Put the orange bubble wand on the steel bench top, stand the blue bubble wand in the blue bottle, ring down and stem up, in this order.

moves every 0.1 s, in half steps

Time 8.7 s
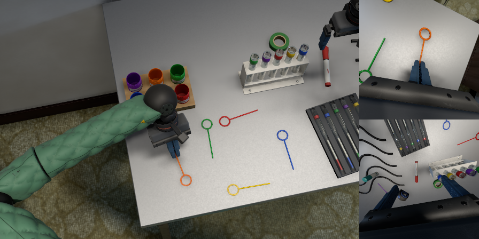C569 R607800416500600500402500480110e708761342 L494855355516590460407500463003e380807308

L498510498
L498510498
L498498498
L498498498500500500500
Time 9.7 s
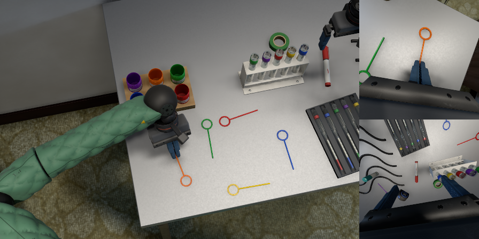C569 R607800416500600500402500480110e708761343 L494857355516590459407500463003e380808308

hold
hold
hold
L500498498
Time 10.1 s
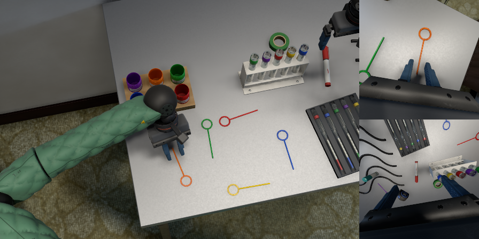C569 R607800416500600500402500480110e708761343 L494857355516590459407500463029e380808307

hold
hold
L500496498
L507488497506502501503
L515474496512502504504
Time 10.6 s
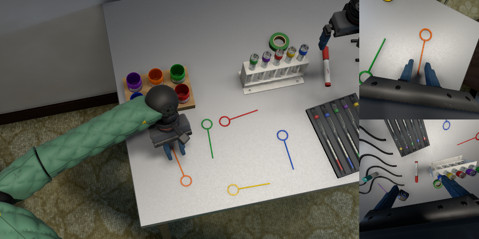C569 R607800416500600500402500480110e709761342 L495855355515591461407500464034e381807308

L533460495521502507500
L551454496529504511503
L570456493534506514500
L582464491536504514500
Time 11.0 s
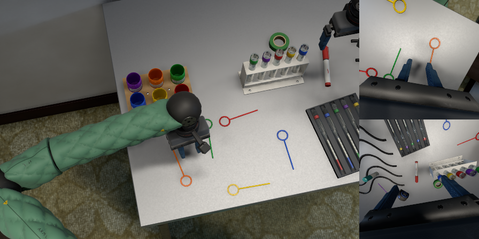C569 R607800416500600500402500480110e709761342 L505848355508597478406500466037e386803316

L591474490539504512500
L593480490539506512503
L595484491539506510500
L597488489539506510500
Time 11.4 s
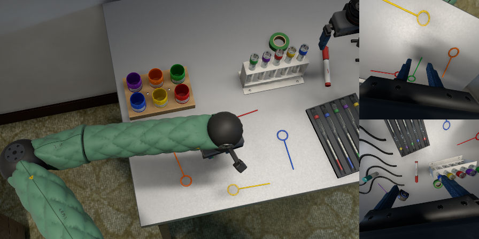C569 R607801416500600500402500480110e708761343 L526843353497600508405500470040e401801333

L595492489537504510500e604480581
L597494487539504512500e617446590
L597498489539504510500e624412589
L597500489539506510500e637402583
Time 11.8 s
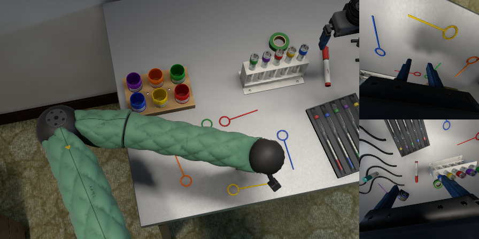C569 R607800416500600500402500480110e708761343 L544843352491595531404500472040e425791351

L597502489539506510500e650396575
L595506489537506508500e655416559
L591512488537506508500e665420547
L583520489533504507500e657448531
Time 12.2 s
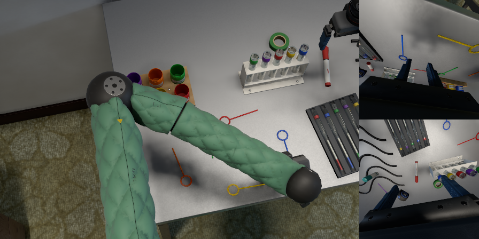C569 R607801416500600500402500480110e708761343 L566846350486580558403500476040e458772364

L575524490529504507500e653442520
L558530489522502503500e630442509
L538524492514502502500e597446501
L521520493e557468499
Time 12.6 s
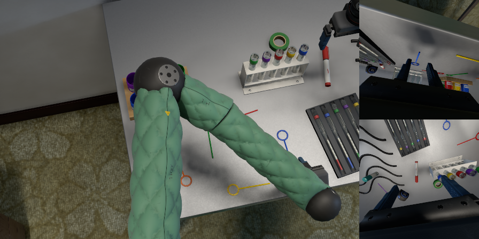C569 R607800416500600500402500480110e708761343 L577852348484571569402500478040e486760366

L509510497e525486498
L500502498500500500500
hold
hold
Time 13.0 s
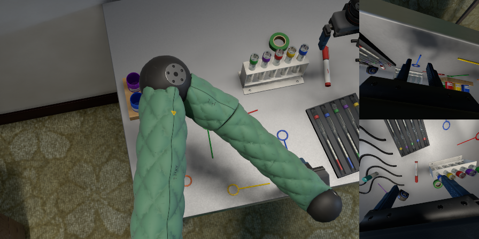C569 R606800416500600500402500480110e708761343 L578853348484571569402500478040e490757366

L500498498500500500496
L500500498
L501506496500500500491
L501508496
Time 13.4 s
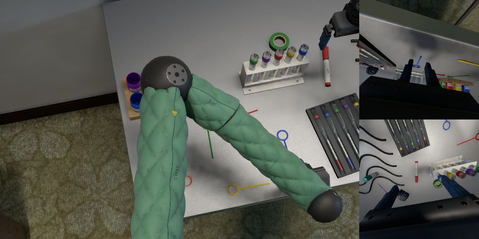C569 R607800416500600500402500480110e708761343 L578854348484571569402500478031e490758366

L500508498
L498508498
L498508498
L498508498
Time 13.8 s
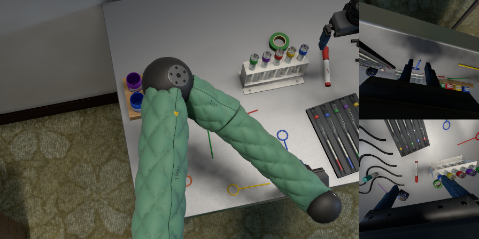C569 R607800416500600500402500480110e708761343 L578856348484571569402500478031e491760366

L500508498
L498498498
hold
hold
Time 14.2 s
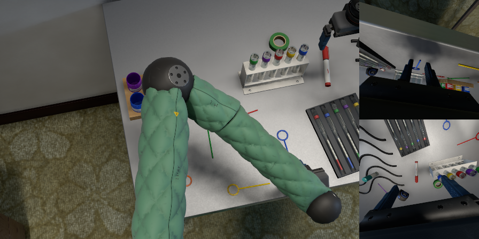C569 R607801416500600500402500480110e708761343 L578856348484570569402500478030e491759366

hold
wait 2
L500498498498500500470
hold
hold
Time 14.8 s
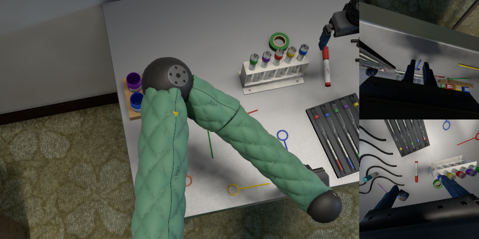C569 R607800416500600500402500480110e708761343 L578856348484571569402500478010e491760366

hold
hold
hold
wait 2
L498486498
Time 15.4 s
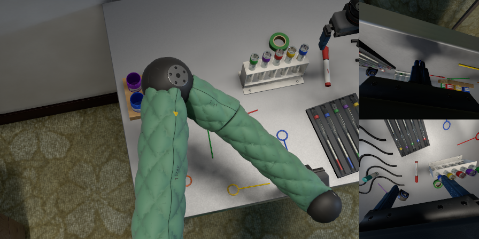C569 R607800416500600500402500480110e708761343 L578856348484571569402500478002e490760366

L498470498
L498454498
L498446498
L498450498
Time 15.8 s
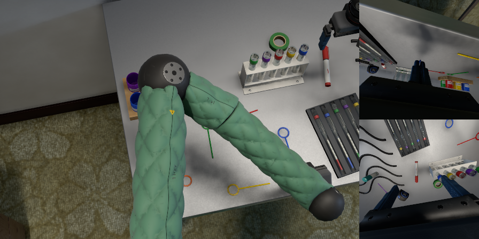C569 R607800416500600500402500480110e708761343 L578850348484571568402500478002e489754366

L498462498
L500478498
hold
hold
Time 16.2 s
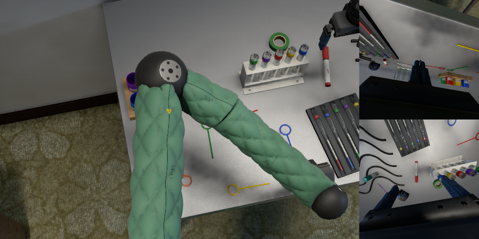C569 R607800416500600500402500480110e708761343 L578843348484571568402500478002e488751365

hold
hold
hold
L496498497
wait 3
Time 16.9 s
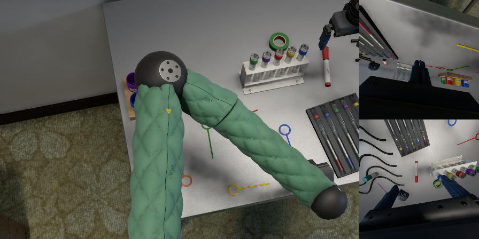C569 R607800416500600500402500480110e708761343 L578843348484571569402500478002e487751365

L492486499496496499500
L482474499490494496500
L467456503483488493500
L454446507477484492500
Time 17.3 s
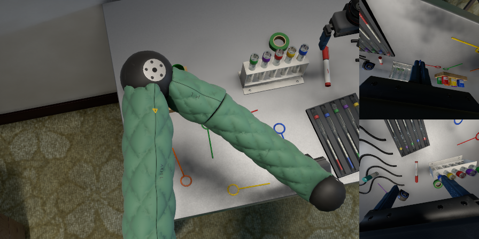C569 R607800416500600500402500480110e708761343 L575839349483576563404500474002e480750365

L442442511471480491500
L431448513469480489500
L424454516470478487500
L420456520470478487500
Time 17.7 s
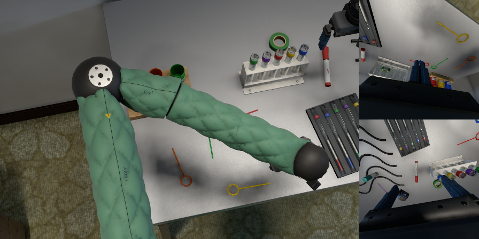C569 R607800416500600500402500480110e708761343 L559827352482590540409501458002e454749361

L420460520470478487500
L418462519472478485500
L418466519472478483500
L418468519473480481500
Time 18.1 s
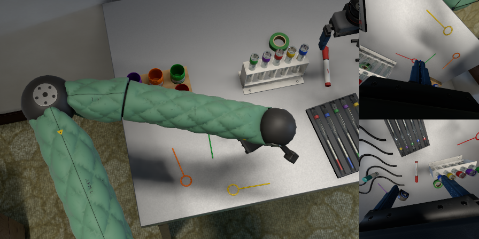C569 R607800416500600500402500480110e708761343 L545821356487597521416500446002e427752352

L418468521473480481500
L415468523475478480500
L418472521475478480500
L417472523475478478500
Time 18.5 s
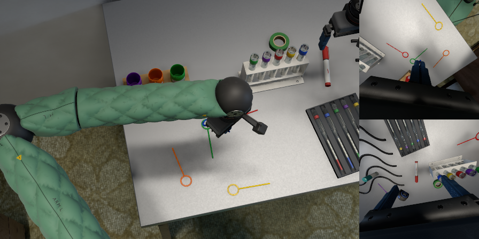C569 R607800416500600500402500480110e708761343 L528815361500600502425501434002e404758338

L419474524475480478500
L419474524477480478500
L419476524479478476500
L419478524480478474500
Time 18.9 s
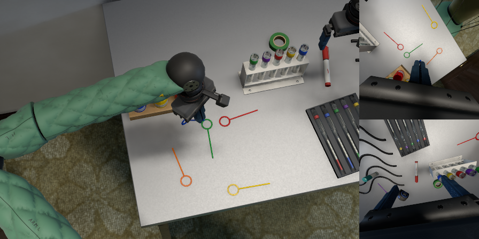C569 R607800416500600500402500480110e708761343 L509809367520597485438501422002e387765323

Re492500509 L419478526480478474500e440530430
L417478527482480473500e448526433
L419478528484480473500
L419482528484478471500
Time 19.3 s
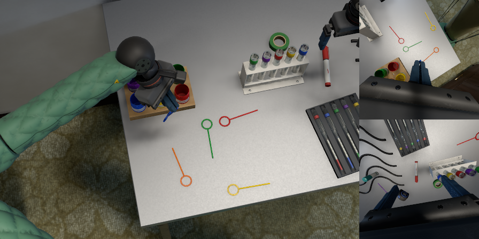C569 R607800416500600500402500480110e709761342 L492805373541589477450501413002e374771307

L417486527482478471500
L416488529484480471500
L418492530488482474500
L425498527492484476500e480522460
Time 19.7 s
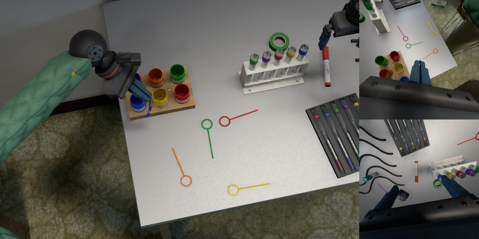C569 R606800416500600500402500480110e709761342 L476804379560576476462501407002e366777294

L434504522493488483500
L442508519496492489500
L461508514499496494500
L474506508
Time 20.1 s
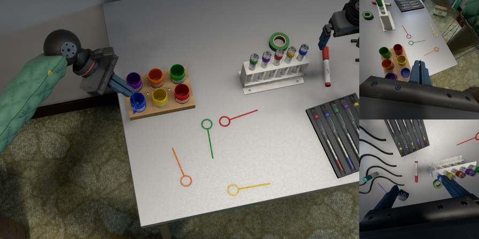C569 R606800416500600500402500480110e708761342 L466805383567571477467501405002e363780288

L489502502500498500500
hold
L500498498
hold
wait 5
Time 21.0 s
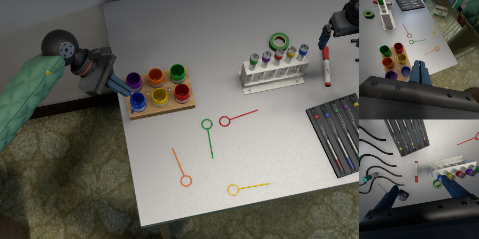C569 R606800416500600500402500480110e708761342 L464806384567571478468500405002e363780287

L503498509
L505498521
L506498537
L505500545
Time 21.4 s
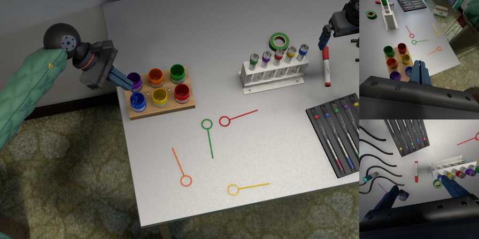C569 R606800416500600500402500480110e708761342 L465806389567571478468500405002e365781291

L504508537
L502516523
L501524508
L500530500
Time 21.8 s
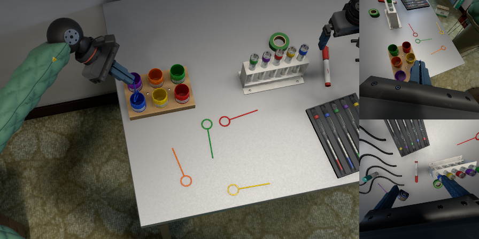C569 R606800416500600500402500480110e708761342 L466809394567571478468500405002e367782295

L500538498
L498544498e507518509
L498548498e507516509
L500546498
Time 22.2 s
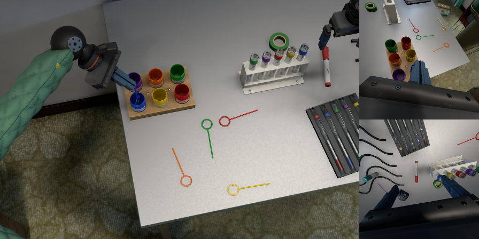C569 R607800416500600500402500480110e709762342 L466820394567571478468500405002e367785295

L500542498
L501538496
L498526498
L500514498
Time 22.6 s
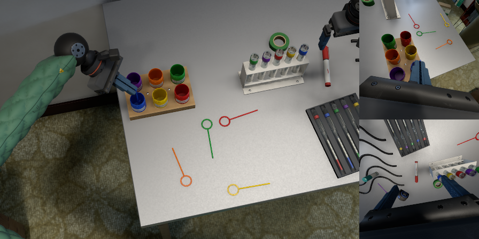C569 R606800416500600500402500480110e709761342 L466827394567571478468500405002e368788295

hold
hold
hold
L498498498500500500538
hold
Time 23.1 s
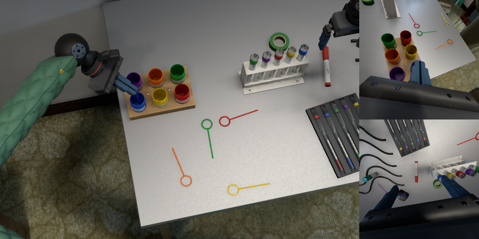C569 R607800416500600500402500480110e709761342 L466828394567571478468500405002e368789295

hold
hold
hold
hold
L498496498
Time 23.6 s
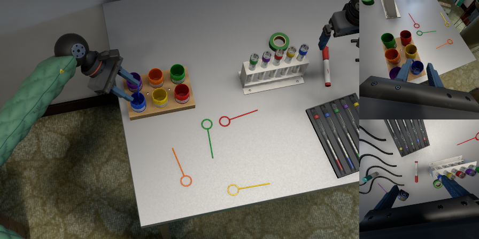C569 R606800416500600500402500480110e709761342 L466828394567571478468500405040e368789295

L494490499
L488482502500500498507
L475470506
L464458508500500500522
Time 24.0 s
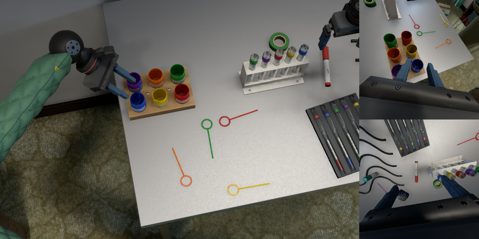C569 R606800416500600500402500480110e708761342 L463825395568570478468501405041e367788294

L458442511
L455430513500500500508e504474513
L453422515e504472513
L455424513e506474515
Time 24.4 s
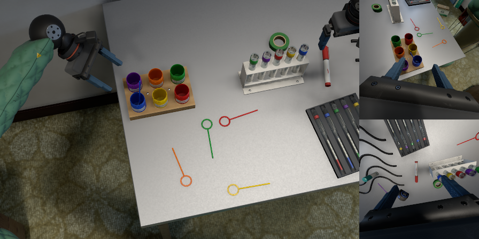C569 R606800416500600500402500480110e709761342 L454812398568570478468501405070e366782294

L466440509e507480517
L477456504
L490480500
L496488499
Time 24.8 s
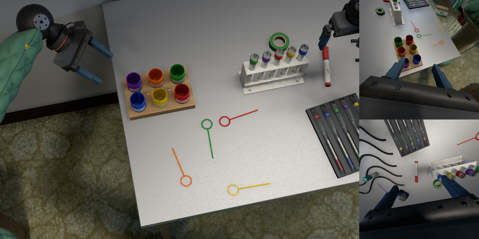C569 R606800416500600500402500480110e709761342 L449803399568570478468501405070e366779294

L500496498
hold
hold
hold
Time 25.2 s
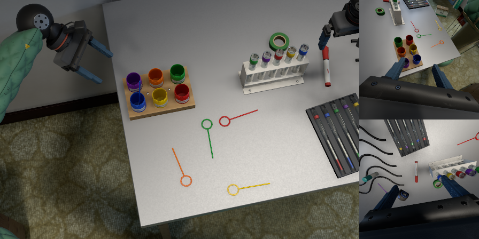C569 R606800416500600500402500480110e709761342 L449803399568570478468501405070e366779294

hold
hold
hold
hold
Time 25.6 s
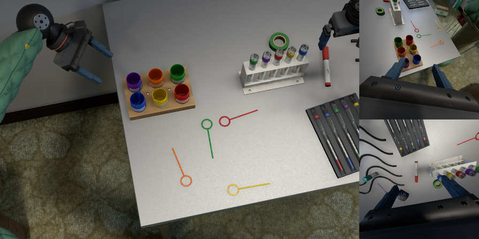C569 R606800416500600500402500480110e709761342 L449803399568570478468501405070e366779294

done
